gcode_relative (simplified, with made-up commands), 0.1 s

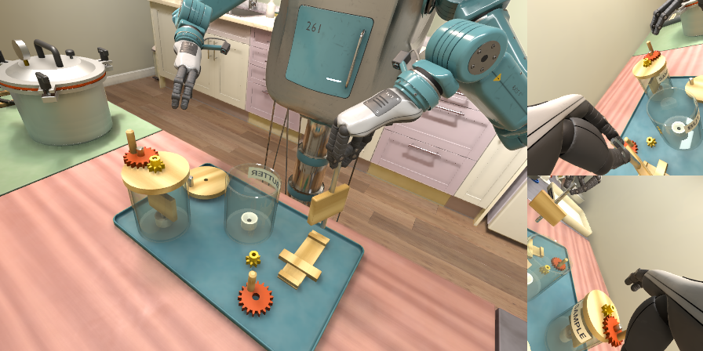R 443 -168 257, 31 5 -95, 71 65 27, 96, tips 16 -36 106, 21 130 107, 4 130 108. L 433 204 279, -7 -13 -99, -85 52 0, 0, tips 15 -37 124, 16 -57 125, 7 -45 63. Base. Camera 845 303 532, -69 -41 -60, -58 81 11

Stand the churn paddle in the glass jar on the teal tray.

T2 G91 G1 X1.0 Y-12.1 Z9.3 A0.1 B-0.1 C-6.0 S0.0
